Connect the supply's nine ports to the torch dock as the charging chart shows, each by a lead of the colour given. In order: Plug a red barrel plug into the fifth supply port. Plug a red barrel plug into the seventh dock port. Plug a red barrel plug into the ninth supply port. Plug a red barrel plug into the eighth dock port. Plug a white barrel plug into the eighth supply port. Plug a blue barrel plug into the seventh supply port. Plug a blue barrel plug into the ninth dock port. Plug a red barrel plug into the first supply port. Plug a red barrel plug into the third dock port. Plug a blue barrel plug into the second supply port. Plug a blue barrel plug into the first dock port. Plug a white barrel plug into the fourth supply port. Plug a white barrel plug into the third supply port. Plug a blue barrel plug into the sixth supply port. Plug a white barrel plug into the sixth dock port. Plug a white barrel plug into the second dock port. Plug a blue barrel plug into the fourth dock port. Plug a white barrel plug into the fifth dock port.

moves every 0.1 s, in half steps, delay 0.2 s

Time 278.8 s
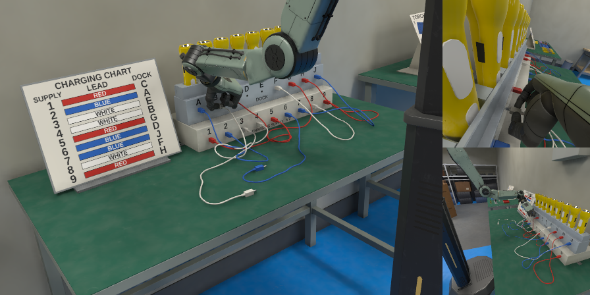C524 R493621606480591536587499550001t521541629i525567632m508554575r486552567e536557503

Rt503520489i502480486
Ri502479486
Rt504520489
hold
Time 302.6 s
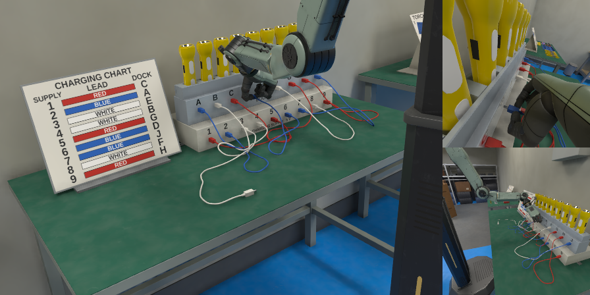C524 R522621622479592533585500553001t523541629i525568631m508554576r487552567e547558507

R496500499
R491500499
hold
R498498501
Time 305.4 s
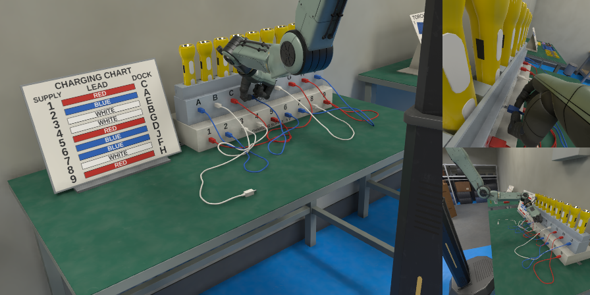C524 R520621623480592533585500552000t522541629i525568631m508554576r487552567e546557509

R486496515
R487498517500500500500
R487498519
R487496519
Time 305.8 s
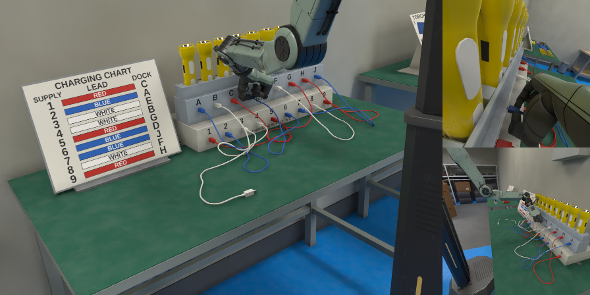C524 R519621624483592534589499546000t521542629i525568631m508554576r487552567e543555512

R488496514
R485496513t504521489
R485498513
R492498507
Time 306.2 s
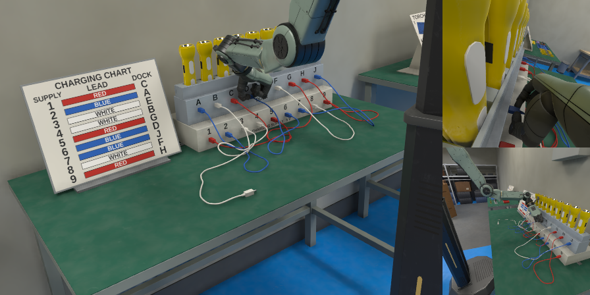C524 R519621626483593534589500546000t520542628i525568631m508554576r487552567e542554514

R496498499
R497498497
hold
hold
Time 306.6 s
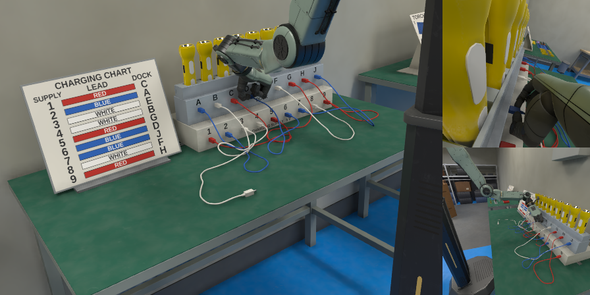C524 R519621626483592534589500546000t519542628i525568632m508554576r487552567e542554513

R498500501t504515492i503484490
Rt502505498i501494497
Rt501500500i501500500
Rt500499500i501501500
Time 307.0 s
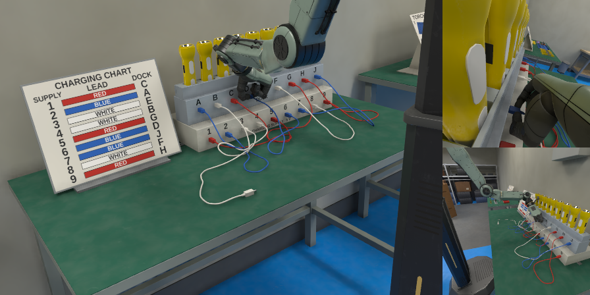C524 R519621626482592534589500546000t519542629i524568632m508554576r487552567e542554513

hold
R501498497
R509488482t500498500i500501500
R518478465500496500500t500494500i499505499m500500501r500499501
R522474453500482500500t501491501i498510498m500499506r500498506
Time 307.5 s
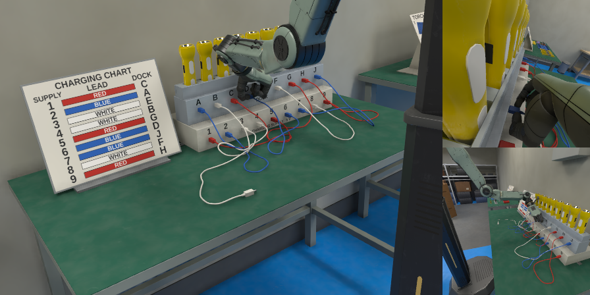C524 R519620625483592534588500547002t519541629i525571632m508554576r487552567e542554513

R521476447500466500500t502492500i498510498m500500507
R516480446501456502500t502496500i499506499m500500507r500499506
R512484446501450502500i500501500m500500507r500499506
R507488445500446500500m500499506r500499506
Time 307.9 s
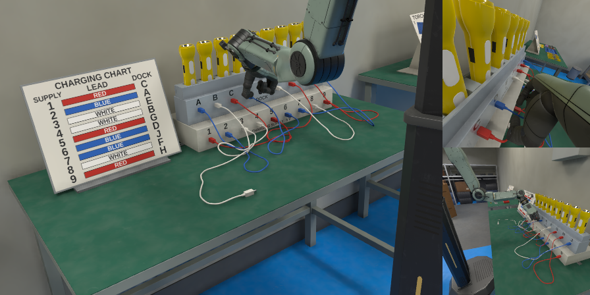C524 R523615614477592530579500562015t521532629i523580630m508553582r487550573e550561500

R504492448500446500500
R503494451501448502500
R499496452501450502500t501500500m500500501
R498498454501450502500
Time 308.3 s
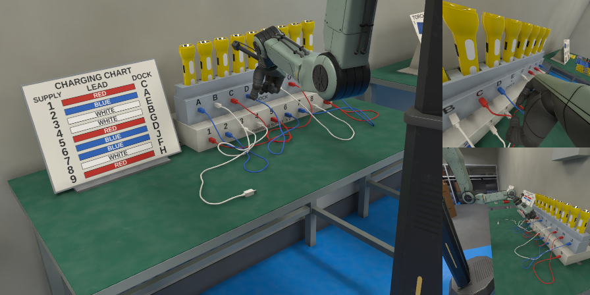C524 R524612602467592518548500588015t522532629i523580631m508553589r487549579e560566483

R496500457501450502500
R495500458501450502500
R494502456498448501500
R493504454498446501500
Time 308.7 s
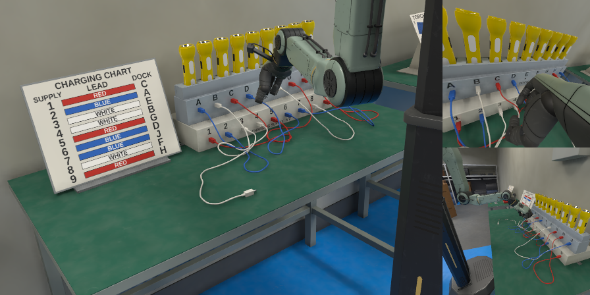C524 R523612591462592505512499599015t522532629i523580631m508553589r487549579e564566475

R490506451499444503500
R488506445498440501500
R485508442498434501500
R484510438496430501500
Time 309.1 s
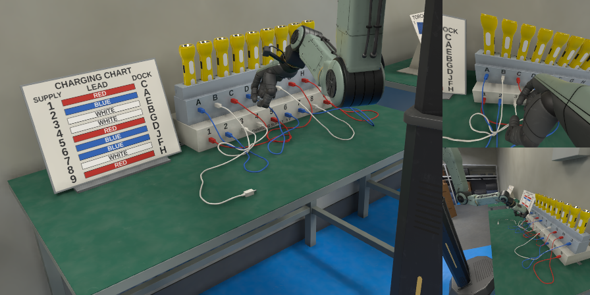C524 R521613580463592489470499595015t522532629i523580631m508553589r487549579e564567473

R482510432496426501500
R479510429496424501500
R476514426496424499500
R474516420496424499500
